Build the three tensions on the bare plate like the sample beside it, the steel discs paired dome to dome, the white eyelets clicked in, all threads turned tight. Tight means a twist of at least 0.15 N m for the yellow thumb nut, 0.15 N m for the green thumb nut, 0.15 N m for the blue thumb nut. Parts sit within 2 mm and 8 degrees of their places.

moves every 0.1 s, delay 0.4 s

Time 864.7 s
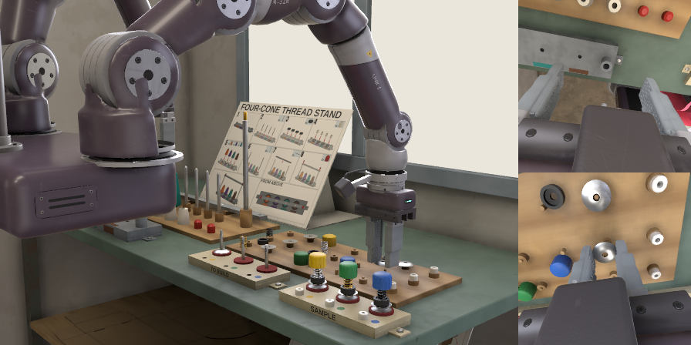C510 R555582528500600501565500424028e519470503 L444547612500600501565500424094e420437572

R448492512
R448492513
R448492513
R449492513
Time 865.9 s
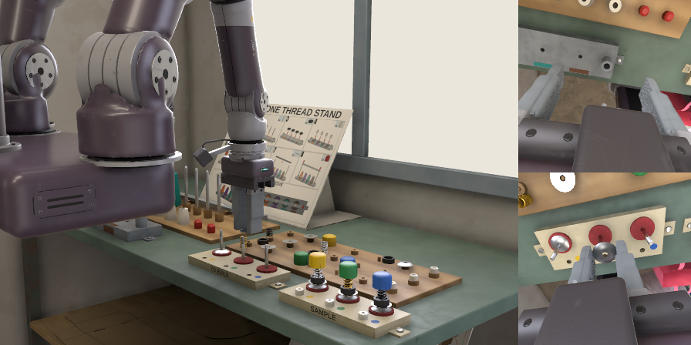C510 R496573544501600500565500424028e483453516 L443547612500600501565500424094e420437572

R501502498
R502504499
R501505499
R500505499
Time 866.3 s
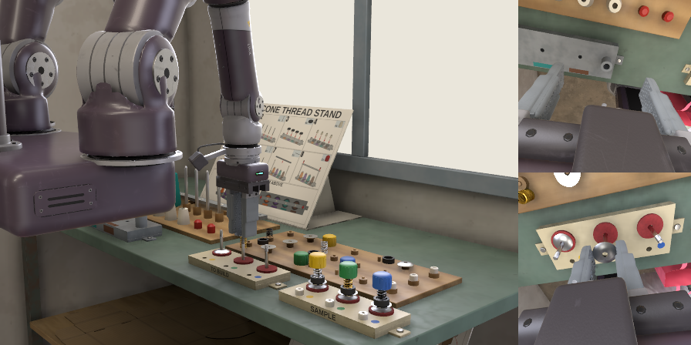C510 R494575545500600500565500424028e483454518 L443547612500600501565500424094e420437572

hold
R500501499
hold
hold
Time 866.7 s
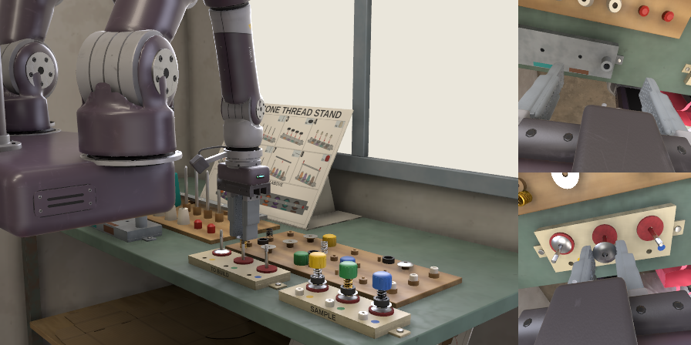C510 R495576545500600500565500424028e484455519 L443547612500600501565500424094e420437572

R500507499
R501515499
R501520499
R501519499
R501512499
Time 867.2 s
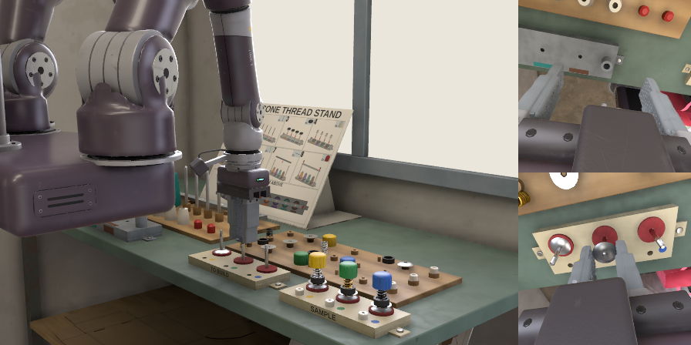C510 R495577545500600500565500424028e484456519 L443547612500600501565500424094e420437572

R500504499500500500514
hold
R500500499
hold
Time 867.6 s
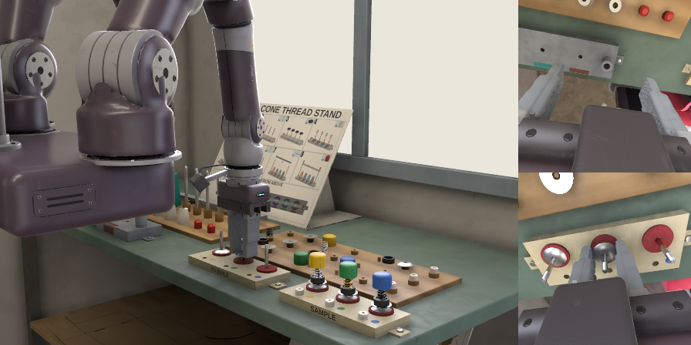C510 R495585545500600500565500424028e485462523 L443547612500600501565500424094e420437572

R500498499
R500492498
R501484498
R506473498
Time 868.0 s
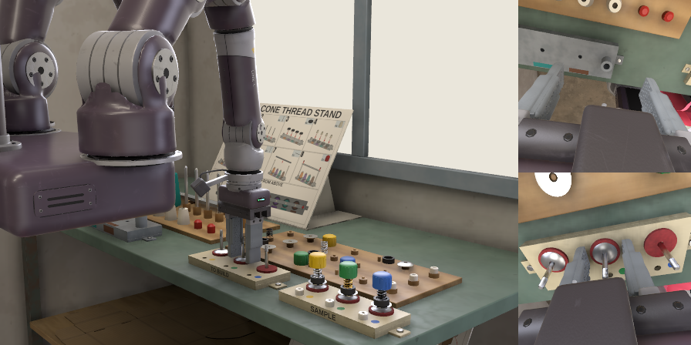C510 R495586545500600500565500424042e486463523 L443547612500600501565500424094e420437572

R515466498500498500503
R531476496500495500500
R546490494500492500500
R554499494500490500500
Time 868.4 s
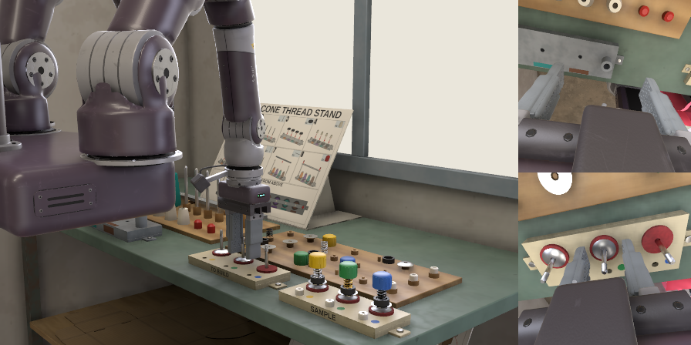C510 R495583545500600500565500424042e485461522 L443547612500600501565500424094e420437572

R556501494500490500500
R555502493500490499500
R555501493501490499500
R555501494501490499500
